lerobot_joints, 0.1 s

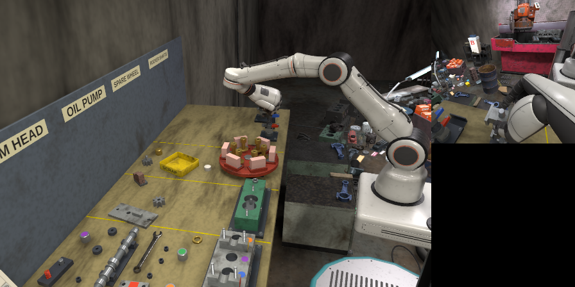R joints 10 42 66 -87 128 131, 613 -309 153, 9 -60 -79, -99 -15 0, 13, tips 22 42 176, 22 89 178, 10 64 89, -14 61 80, -31 59 72. Torso joints 464. Camera 247 1145 737, 37 -81 -46, -92 -39 -4
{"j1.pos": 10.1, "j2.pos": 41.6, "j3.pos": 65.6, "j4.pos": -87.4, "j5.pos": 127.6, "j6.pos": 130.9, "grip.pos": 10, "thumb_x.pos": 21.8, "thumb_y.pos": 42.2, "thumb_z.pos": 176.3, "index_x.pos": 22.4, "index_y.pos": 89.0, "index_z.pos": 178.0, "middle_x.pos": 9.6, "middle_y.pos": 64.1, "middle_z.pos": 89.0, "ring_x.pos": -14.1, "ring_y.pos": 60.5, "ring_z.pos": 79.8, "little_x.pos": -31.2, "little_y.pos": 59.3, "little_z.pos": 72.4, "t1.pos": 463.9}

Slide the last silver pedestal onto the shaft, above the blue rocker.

{"j1.pos": 10.2, "j2.pos": 41.6, "j3.pos": 65.6, "j4.pos": -87.2, "j5.pos": 127.5, "j6.pos": 131.0, "grip.pos": 0, "thumb_x.pos": 23.8, "thumb_y.pos": 59.7, "thumb_z.pos": 171.3, "index_x.pos": 23.9, "index_y.pos": 74.0, "index_z.pos": 173.5, "middle_x.pos": 9.5, "middle_y.pos": 63.6, "middle_z.pos": 89.3, "ring_x.pos": -14.3, "ring_y.pos": 60.7, "ring_z.pos": 79.7, "little_x.pos": -30.7, "little_y.pos": 59.3, "little_z.pos": 72.3, "t1.pos": 464.0}
